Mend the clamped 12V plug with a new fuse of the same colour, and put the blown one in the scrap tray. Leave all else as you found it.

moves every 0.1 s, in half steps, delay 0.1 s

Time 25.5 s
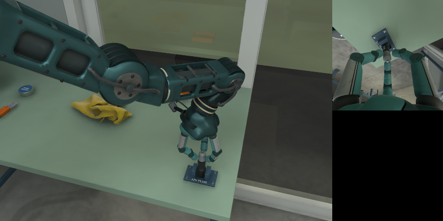C539 R520654395511599500599489504026t500479652i518511652m482511653e475575365

R500500500501616502500
R498500501503616501500
R500500500502616499500
R500500500500616500500
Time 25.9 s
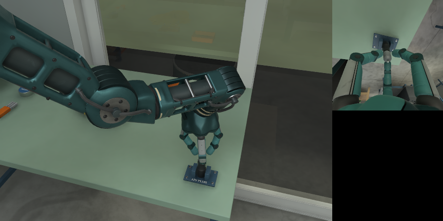C539 R520654395508599493570489429026t500479652i518511652m482511653e469583359

R500500500500618500500
R500500500500608500500
R498500501500570500500
R500500500502528499500
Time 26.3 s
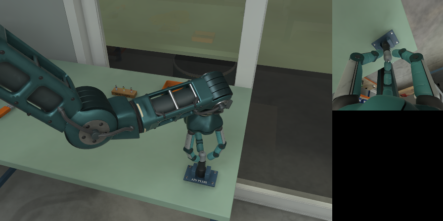C539 R520654395501599489507489401026t500479652i518511652m482511653e461589355

hold
hold
Rt500502501i498499500m503498500
R498500501498498501500t500504501i496498500m505497500
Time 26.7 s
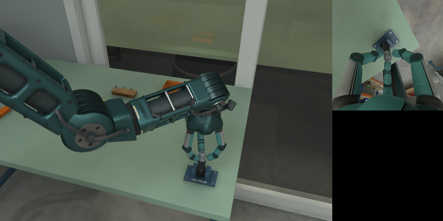C539 R520654395501599490504490401025t500479652i518510652m482510653e460590355

Rt500504500
R500500500500498500500t500506500i496497500m505497500
Rt500506500i499500500m501500500
R500500500500490500500t500501500i499499499m502499499
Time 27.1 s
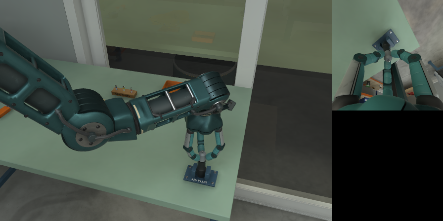C539 R520654395501599490505490401017t500484653i516509653m485509654e461589355

R499500498500452500500t500504497i492496496m509495495
R499502498500412500500t500509494i486492492m515491491
R500500500500390500500i487493493m513492493
R500498500498384501500t500510495i486492493m514492492
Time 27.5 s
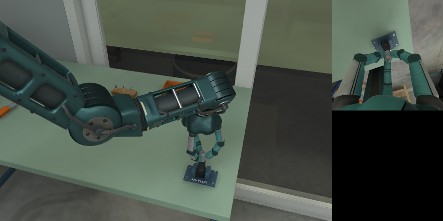C539 R520655395506599491554489416015t500485652i514508652m486508652e466585357

R500498500498382501500t500511495i485492492m516491491
R500498500500384500500t500512494i484491491m517490490
R500498500500384500500
R502498499500384500500
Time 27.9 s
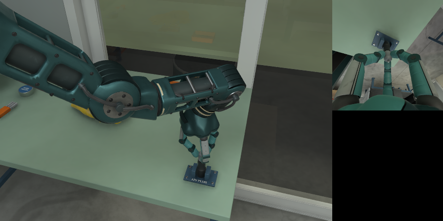C539 R519655394511599499598489483015t500485652i514508652m487508652e474577363

R503498501500384500500
R501498502499382498500
R501498502499382498500
R501498502499384498500
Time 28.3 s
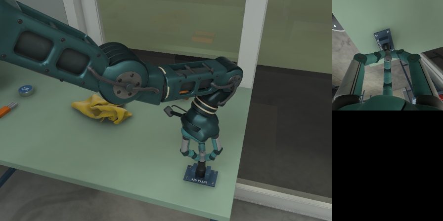C539 R520654394508599507578489561015t500485652i514508652m487508652e475574369

R501498502499382498500
R502498503499382498500
R502498503499384498500
R502498503501382497500
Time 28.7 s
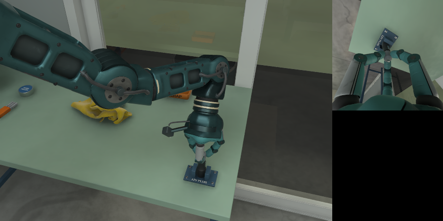C539 R520654394500599511509489599015t500485652i514508652m487508652e469579369

R501498502501382497500
R499498503501382497500
R501498504501382497500
R499498503501382497500
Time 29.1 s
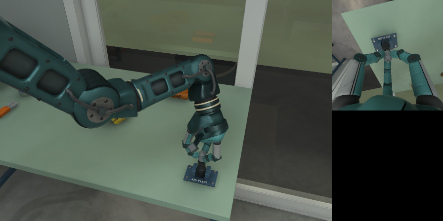C539 R520654394491599508432489573014t500484652i514508652m487508652e460587364

R499498503502382499500
R499498503502382499500
R499498503502384499500
R499498503503392498500
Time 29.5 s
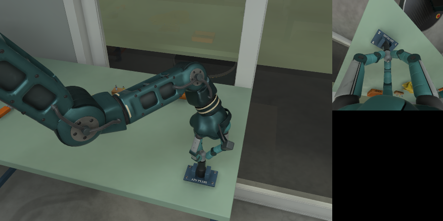C539 R520654394488599499401488499014t500485652i514508652m487508652e454592359

R499496503503430498500
R500494500503472498500
R500494500502494499500t500510495i487492493m514491492
Rt500508496i489494495m512493494
